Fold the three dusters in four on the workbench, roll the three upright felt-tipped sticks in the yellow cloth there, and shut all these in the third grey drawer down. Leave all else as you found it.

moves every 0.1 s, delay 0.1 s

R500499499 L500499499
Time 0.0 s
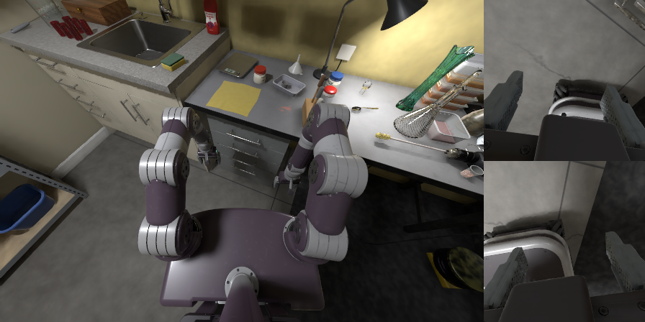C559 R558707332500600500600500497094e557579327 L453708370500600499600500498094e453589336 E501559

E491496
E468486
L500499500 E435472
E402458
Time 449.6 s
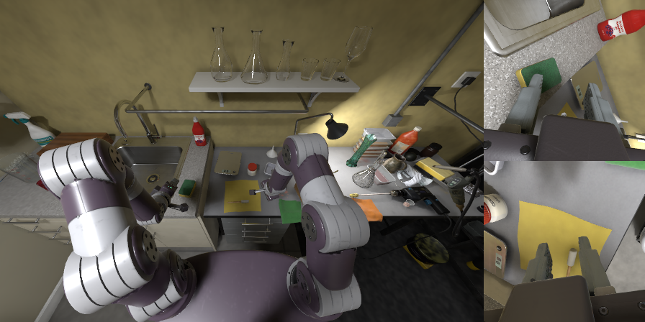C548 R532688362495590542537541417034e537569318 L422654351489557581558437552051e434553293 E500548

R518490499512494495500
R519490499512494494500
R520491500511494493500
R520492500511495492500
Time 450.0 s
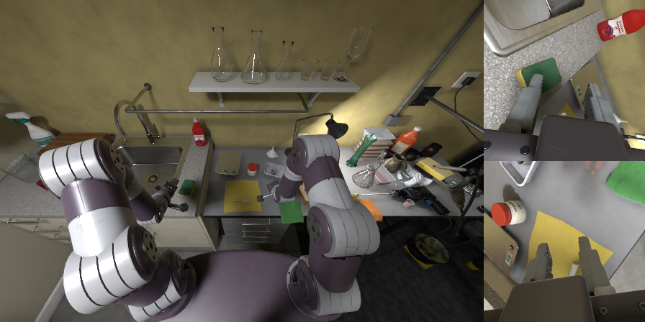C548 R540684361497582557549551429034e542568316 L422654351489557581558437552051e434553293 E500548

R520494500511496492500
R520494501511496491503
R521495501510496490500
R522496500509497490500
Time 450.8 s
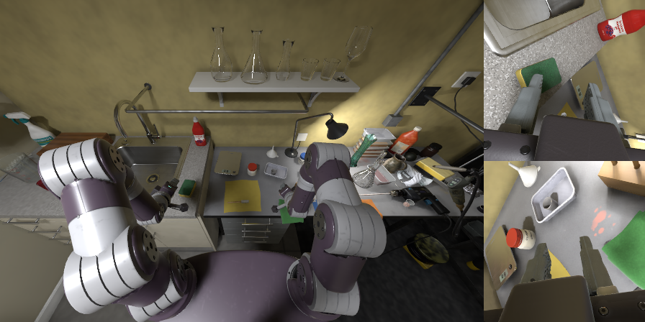C548 R559680363509561579572550452037e552575317 L422654351489557581558437552051e433553293 E500548

R524500502508496487500
R524501502507497487500
R525500503507497487500
R525501503507496486500
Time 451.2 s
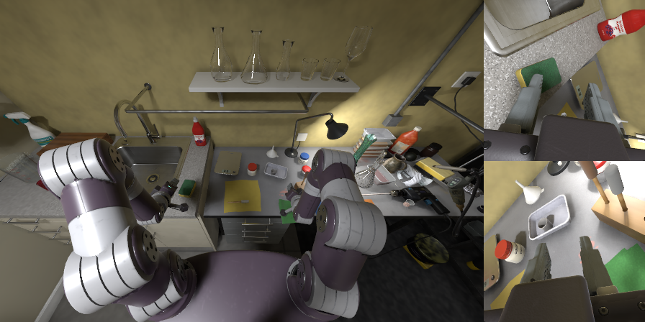C548 R569681364516550585584539462037e559582318 L422654351489557581558437552051e433553293 E500548

R525502503506496485500e517519489 Le500500501
R525503503506497485500
R526503503506497485500
R526505504505497485500
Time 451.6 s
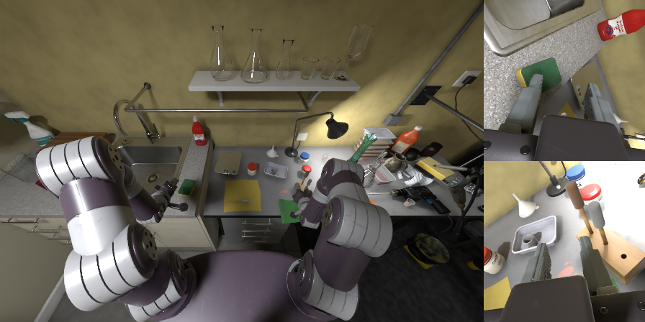C548 R580681366520537591593522470037e568590315 L422653351489557581558437552051e433552293 E500548

R524506504504497486500
R521505503503497488500
R517504502502498490500
R512503500502499493500
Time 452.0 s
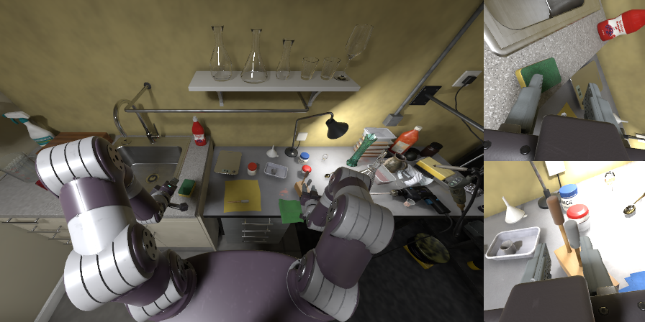C548 R590684368522528593597504476037e576598313 L422653351489557581558437552051e433552293 E500548

R506501499
R501499499500500499500
hold
hold
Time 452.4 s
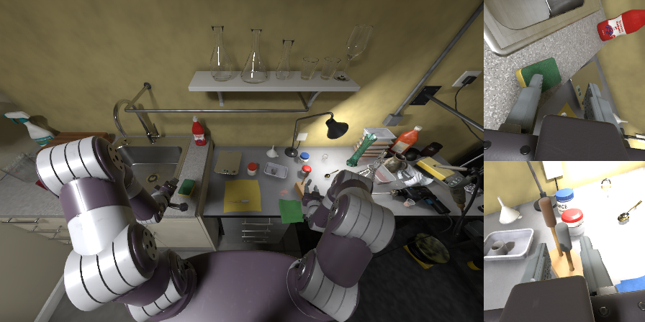C548 R593684368523526594597500476037e579601313 L422653351489557581558437552051e433552293 E500548

hold
R500499499
R500500501
R501500503
R501501505
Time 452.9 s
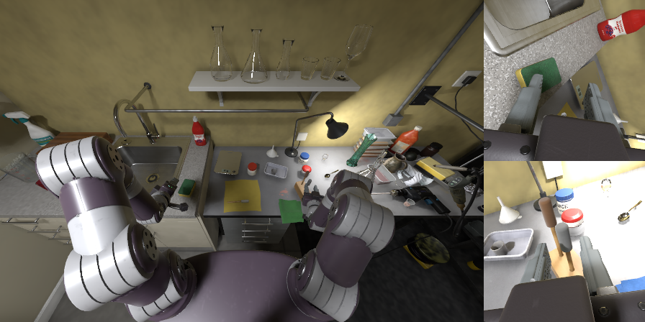C548 R593685369523526594597500476037e578601313 L422653351489557581558437552051e433552293 E500548

R502501507
R502501510500500500497
R503502511
R503503510
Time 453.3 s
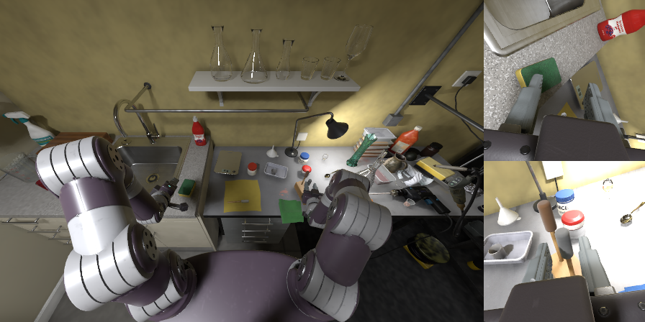C548 R594686373523526594597500476034e578602314 L422653351489557581558437552051e433552293 E500548

R502502510
R502501508
R501501506
R501500503
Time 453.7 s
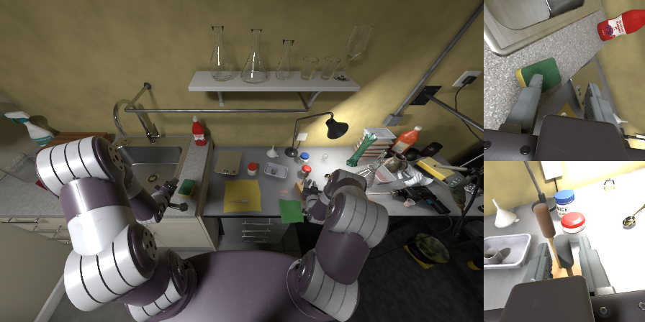C548 R595687377523526594597500476034e578603316 L422653351489557581558437552051e433552293 E500548

hold
R500499499
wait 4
R499499499
hold
R499499499
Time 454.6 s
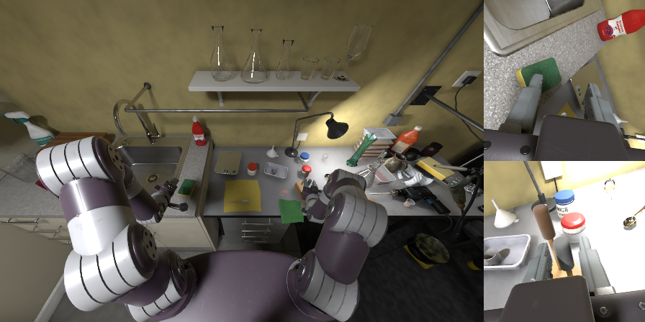C548 R595687378523526594597500476034e577604316 L422653351489557581558437552051e433552293 E500548

hold
hold
R500499499500500500496
hold
R500499499501500500496
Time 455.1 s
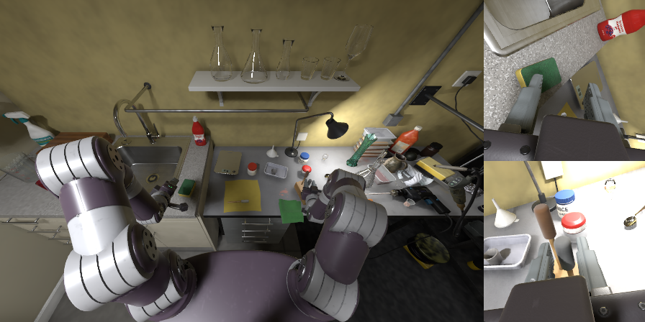C548 R595687378523526594597500476030e577604316 L422653351489557581558437552051e433552293 E500548

hold
R500499499500500500496
hold
R500499499500500500496
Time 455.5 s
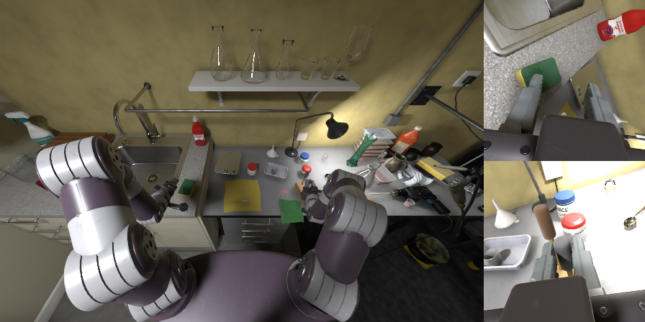C548 R595687378523526594597500476022e577604316 L422653351489557581558437552051e433552293 E500548

hold
R499499499500500500496
hold
hold
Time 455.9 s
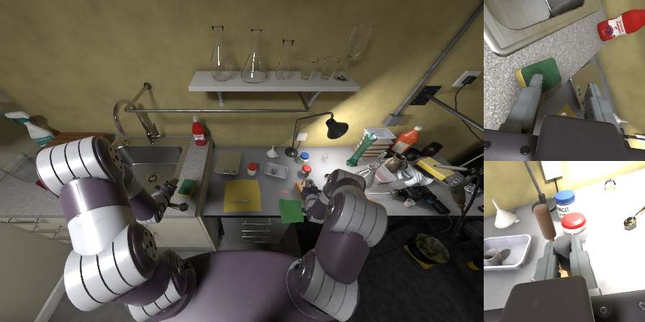C548 R595687378523526594597500476017e577604316 L422653351489557581558437552051e433552293 E500548

R500499499
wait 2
R500491499500500500514
R500483499
R500480499500500500496
R499480499500500500496
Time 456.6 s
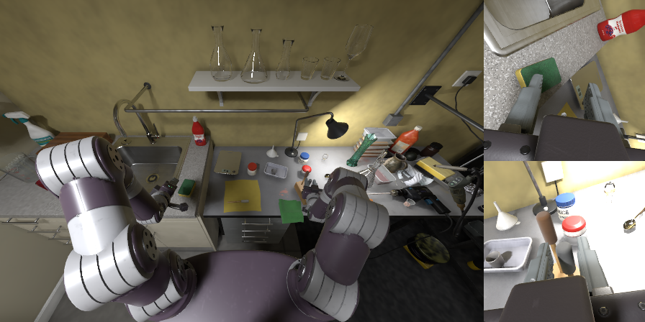C548 R595684378523526594597500476031e577600315 L422653351489557581558437552051e433552293 E500548

R500480500501500500496
R500480500
R500480499500500500496
R498482499
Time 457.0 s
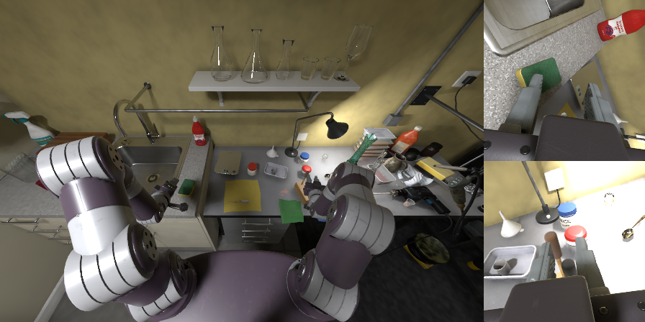C548 R595676378523526594597500476027e576593314 L422653351489557581558437552051e433552293 E500548

R487489495499501506500
R475497490497503513500
R469501489496503516496
R469502489495503516500
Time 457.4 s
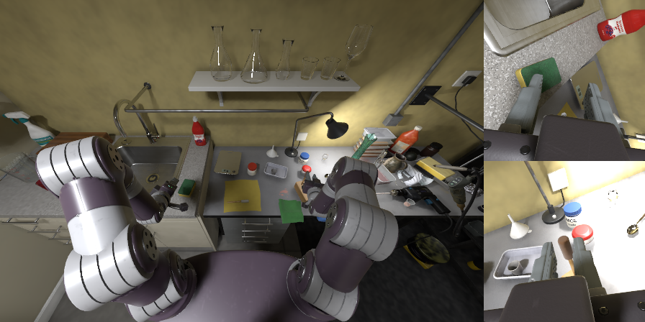C548 R589671376522531593596509474023e572585313 L422653351489557581558437552051e433552293 E500548

R470502489495503515496
R471503489494503515500
R472504489494504515496
R473503490494504515500
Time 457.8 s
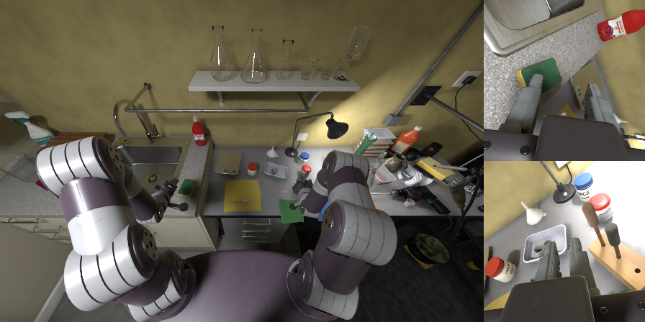C548 R576672371518542589590529468016e563579313 L422653351489557581558437552051e433552293 E500548

R473502491493503514497
R474503492492503514500
R476503493492504513497
R477503494492504512500
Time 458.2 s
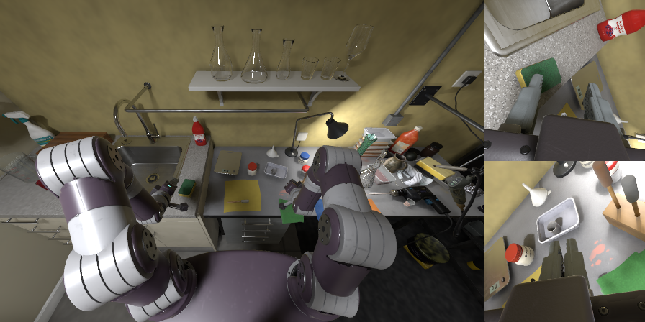C548 R564674368513555583580544459007e555574312 L422653351489557581558437552051e433552293 E500548

R478503494492504512500
R479504495491503512500
R480504496490503511500
R481504497490504510500
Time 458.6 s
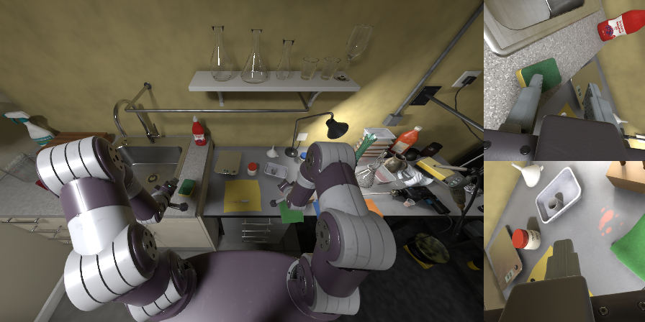C548 R555676366507566575568552448000e550569311 L422653351489557581558437552051e433552293 E500548

R482506497490505510500
R482507497489505509500
R482507497489505508500
R483508496489505508500
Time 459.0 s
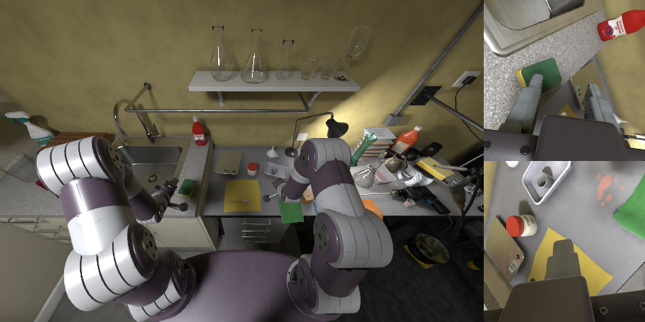C548 R546679365501578563556552435000e545567311 L422653351489557581558437552051e433552293 E500548

R484509496488506507500
R485510497488506506500
R485511497488506506500
R486511497488507505500
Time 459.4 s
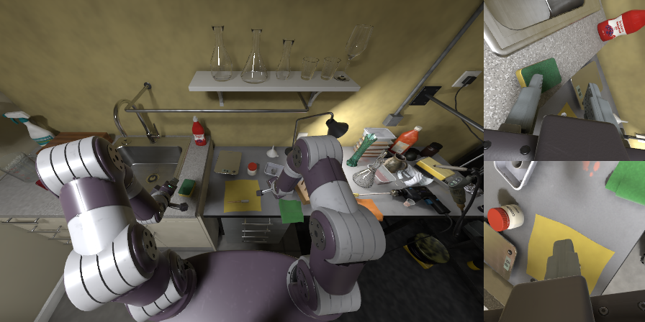C548 R539683364498587549544545422000e542567314 L422653351489557581558437552051e433552293 E500548

R487512496487508504500
R487512496487508503500
R488513497487508502500e491508519 Le500500499
R489513497487508501500
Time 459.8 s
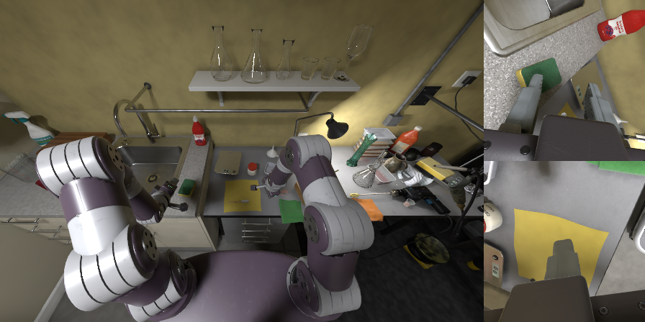C548 R533689363496595531531531410000e538570318 L422653351489557581558437552051e433552293 E500548

R490514497487509500500
R491514497488509500500
R490516498491507504500
R488519498495505507500
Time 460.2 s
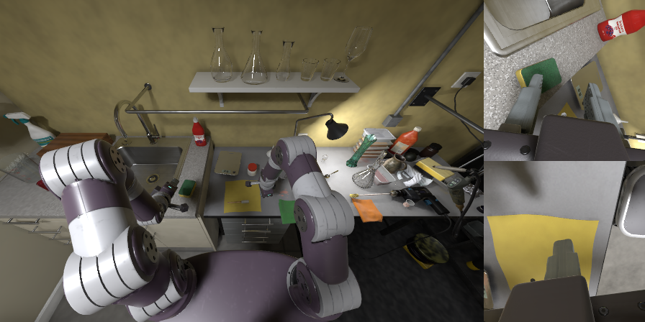C548 R529697362498599512518512402000e534577324 L422655351489557581558437552051e434554292 E500548

R488520498496505508500
R488520498496505509500
R488520497496505509500
R489520498497505509500
